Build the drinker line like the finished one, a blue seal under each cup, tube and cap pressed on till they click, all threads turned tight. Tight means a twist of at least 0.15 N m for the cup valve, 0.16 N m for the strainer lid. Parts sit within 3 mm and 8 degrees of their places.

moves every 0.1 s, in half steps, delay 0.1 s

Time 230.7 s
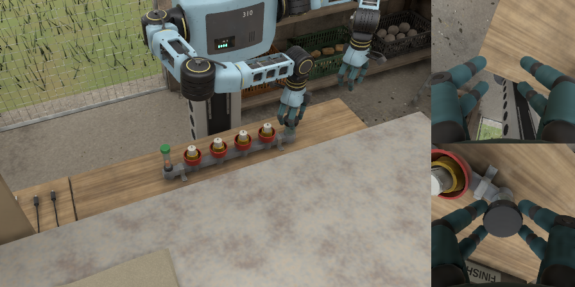C546 R552728495500600500551500586040t519472630i519528631m481529631r481470631e480666468 L603714526499600500433500426039t519528631i519473631m481473631r481527631e621666600

R496500502500384500500
R496500502500364500500t499500500
R498498500500356500500
R498498500500352500500
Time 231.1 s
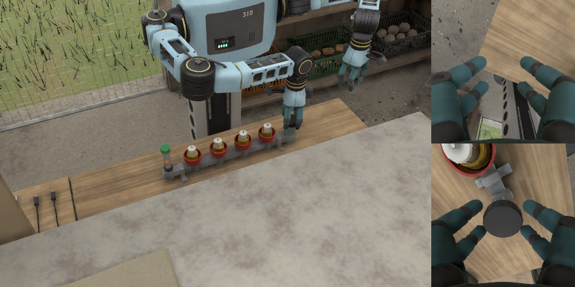C546 R551728495500600500485500599047t519468631i519531631m481531631r481469631e480666468 L603714526499600500433500426039t519528631i519473631m481473631r481527631e621666600

R498498500500352500500
R498500500500352500500
R498500500500352500500
R498498502500352498500
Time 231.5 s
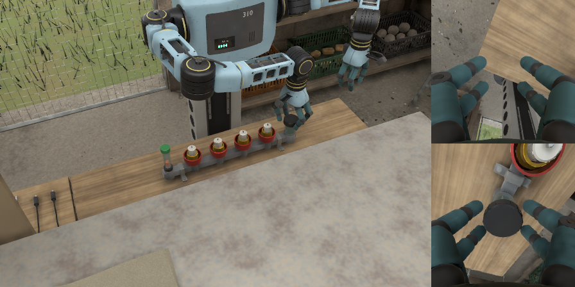C546 R552728495500600500414500551046t518469631i519531631m481531631r481469631e480665468 L603714526499600500433500426039t519528631i519473631m481473631r481527631e621666600

R498498502500354498500
R498498502500354498500
R498500500498352500500
R498500500498352500500
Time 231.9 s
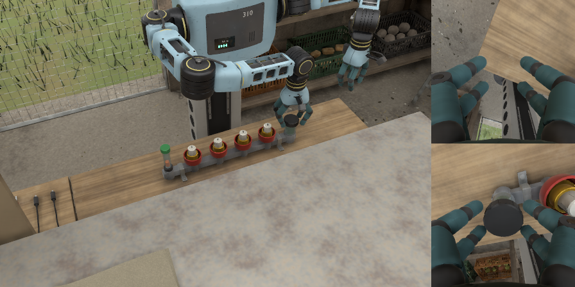C546 R552728495500600500406500466046t518469631i519531631m481531631r481469631e480665468 L603714526499600500433500426039t519528631i519473631m481473631r481527631e621666600

R498498500498352500500
R498498502500352500500
R498498502500352500500
R498500502500354500500
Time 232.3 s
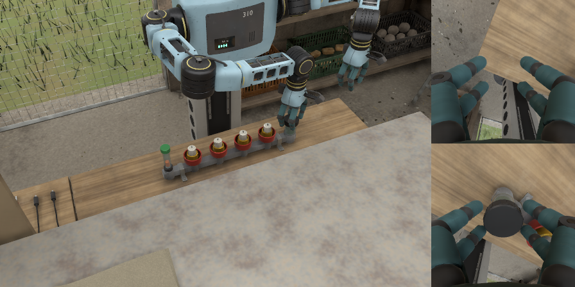C546 R552728495500600500468500405046t518469631i519531631m481531631r481469631e481664468 L603714526499600500433500426039t519528631i519473631m481473631r481527631e621666600

R498500502500354500500
R496500502500352500500
R496498502500352500500
R496498502500352500500
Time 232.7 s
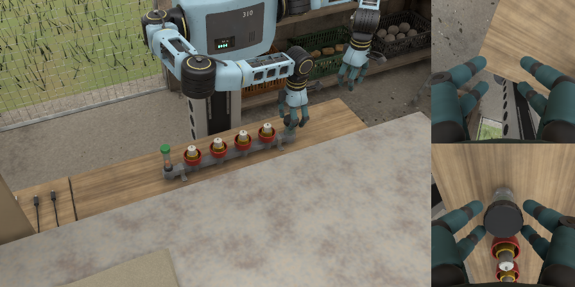C546 R552728496500600500552500415046t518469631i519531631m481531631r481469631e480664468 L603714526499600500433500426039t519528631i519473631m481473631r481527631e621666600

R498498502500356500500
R498500502500372500500
R498500500500396500500
R496500500500434500500
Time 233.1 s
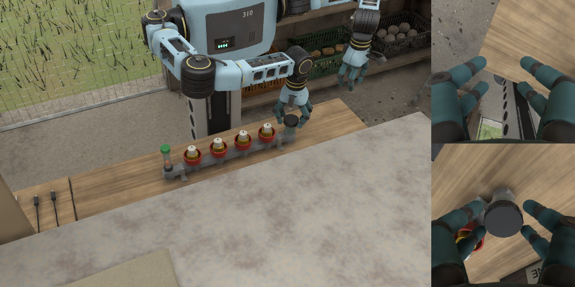C546 R552728496500600500598500481046t518469631i519531631m481531631r481469631e480664468 L603714526499600500433500426039t519528631i519473631m481473631r481527631e621666600

hold
hold
R498498502
hold
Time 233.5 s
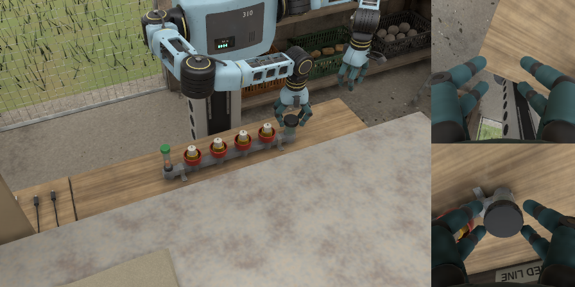C546 R552728496500600500600500501046t518469631i519531631m481531631r481469631e480664468 L603714526499600500433500426039t519528631i519473631m481473631r481527631e621666600

hold
hold
Rt500512500i500489500m500489500r500511500
hold
R498498500500502500500t500510500i500489500m500489500r500510500
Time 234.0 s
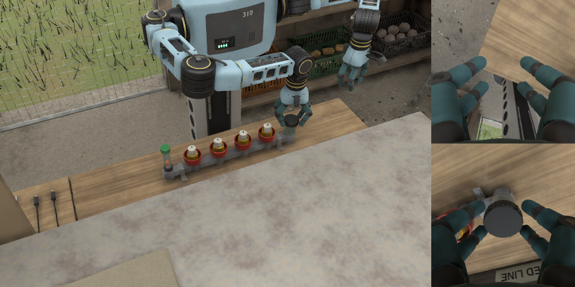C546 R552728496500600500600500501032t518476631i519525631m481526631r481475631e480664468 L603714526499600500433500426039t519528631i519473631m481473631r481527631e621666600

R498498500500504500500t500505498i500491498m500490497r500510497
R498500500500506500500t500514494i500478491m500475490r500524490
R498500502500512500500t500517493i500474489m500472488r500528488
R498498502500528500500
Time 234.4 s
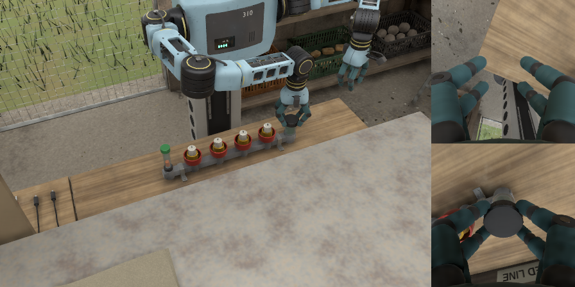C546 R552728496500600500600500498028t519478630i519522630m481523631r481477631e480664468 L603714526499600500433500426039t519528631i519473631m481473631r481527631e621666600

R498498502500550500500
R498498502500586500500
R498498502500618500500
R498498500500638498500t500517493i500474488m500472487r500528487
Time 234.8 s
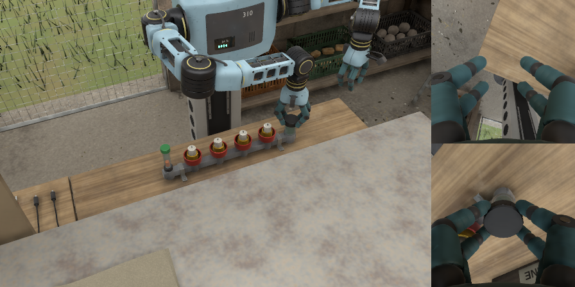C546 R552728496500600500589500455027t519478630i519522630m481523631r481477631e481664468 L603714526499600500433500426039t519528631i519473631m481473631r481527631e621666600

R498498500500646498500t500519492i500470486m500468485r500532485
R498498500500646500500t500521491i500467483m500465482r500535482
R498498500500648500500t499522490i500465481m500464480r500537480
R498498500500648500500
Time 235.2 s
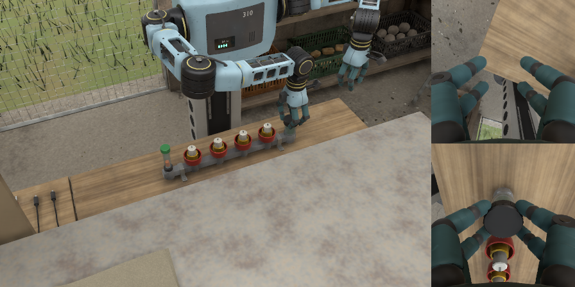C546 R552728495500600500523500403026t519479630i519522630m481523630r481477630e481664468 L603714526499600500433500426039t519528631i519473631m481473631r481527631e621666600

R496498500500648498500m500464481
R496498500500648498500
R496498502500648500500
R496498502500648500500
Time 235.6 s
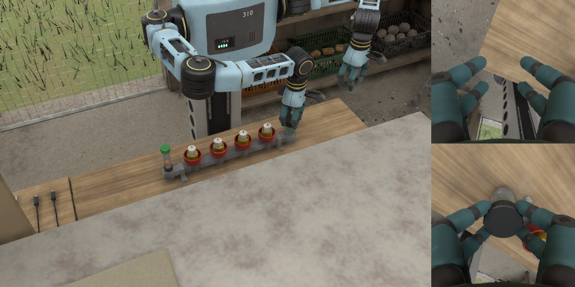C546 R552728495500600500439500421027t519479630i519522630m481523630r481477630e480665468 L603714526499600500433500426039t519528631i519473631m481473631r481527631e621666600

R496498502500648500500
R496498502500646498500
R496498502500646500500
R496498502500648500500
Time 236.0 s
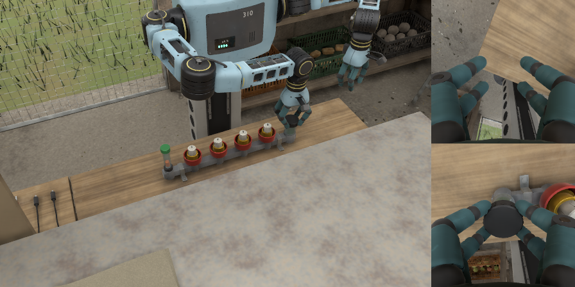C546 R552728495500600500400500497027t519479630i519522630m481523630r481477630e480665468 L603714526499600500433500426039t519528631i519473631m481473631r481527631e621666600

R496498502500648500500
R496498502500648500500
R496498502500648500500
R498498502500648500500
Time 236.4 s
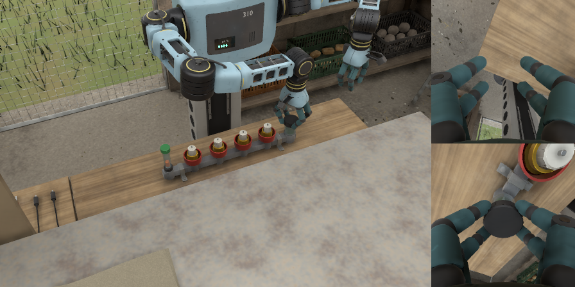C546 R551728495500600500434500575026t519479630i519522630m481523630r481477630e480666468 L603714526499600500433500426039t519528631i519473631m481473631r481527631e621666600

R498498504500648500500
R498498504500648500500
R498498502500644500500
R498498502500628500500
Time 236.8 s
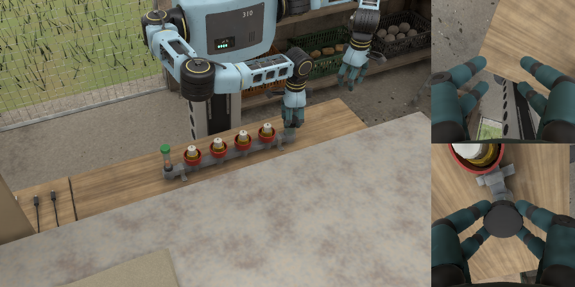C546 R551728495500600500516500599026t519479630i519522630m481523630r481477630e480666468 L603714526500600500433500426039t519528631i519473631m481473631r481527631e621666600

R498498502500604500500
R498498502500566500500
hold
Rt499519492i501469484m501467483r501534483
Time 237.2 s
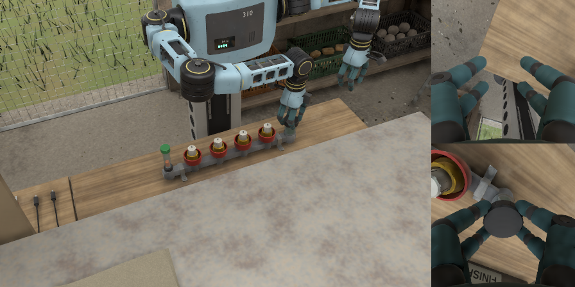C546 R551729495500600500560500580026t519479630i519522630m481523630r481477630e480667468 L603714526499600500433500426039t519528631i519473631m481473631r481527631e621666600

Rt499514495i501476489m501474489r501526488
Ri501476489m501474489r501526488
Rt500511497i501481493m501480493r501520492
Rt500504499i500494498m500493498r500507498
R498496502500498500500t500499500i500501500m500501500r500499500
R498498500500494500500t500497500i500503500m500503500r500498500
R498498502500488500500t500496500i500505500m500505500r500496500
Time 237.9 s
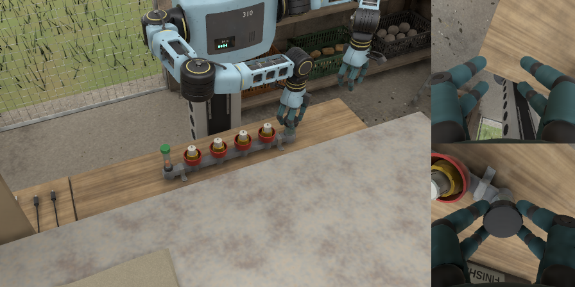C546 R551728495500600500559500581032t519476630i519524630m481525631r481474631e480667468 L603714526499600500433500426039t519528631i519473631m481473631r481527631e621666600

R498498500500470500500t500494500i500507500m500507500r500494500
R498498500500450500500t500494500i500507500r500494500
R496498500500416500500t500496501i500504501m500503501r500497501
R496500500500390498500
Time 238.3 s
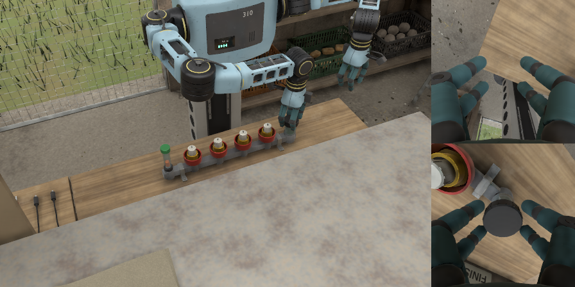C546 R552728495500600500535500594045t519469630i519531631m481531631r481469631e480666468 L603714526499600500433500426039t519528631i519473631m481473631r481527631e621666600

R496500500500370498500
R498500500498364500500
R498498500498362500500
R498498502498362500500
